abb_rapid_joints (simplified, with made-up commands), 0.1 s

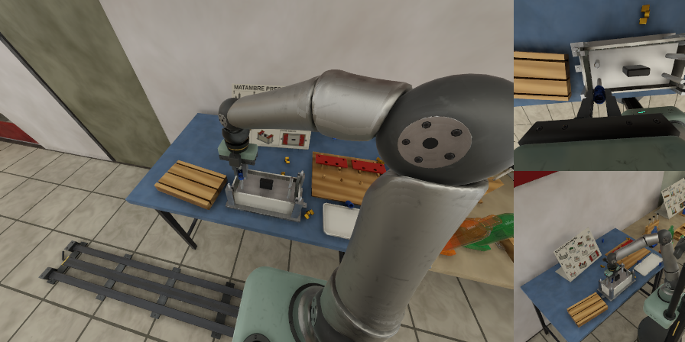R joints 3 18 54 107 -16 63 58, 368 303 994, 0 0 -100, -1 -100 0, 21. Torso joints 441. Base. Head 12 50. Camera 8 167 1449, 63 14 -76, 22 -98 0
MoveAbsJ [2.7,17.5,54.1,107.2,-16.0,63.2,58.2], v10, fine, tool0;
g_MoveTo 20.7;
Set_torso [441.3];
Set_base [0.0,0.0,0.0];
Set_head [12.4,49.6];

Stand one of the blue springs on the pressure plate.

MoveAbsJ [2.2,18.0,53.7,108.3,-16.6,61.7,58.8], v60, fine, tool0;
g_MoveTo 10.7;
Set_base [0.0,-0.1,0.0];
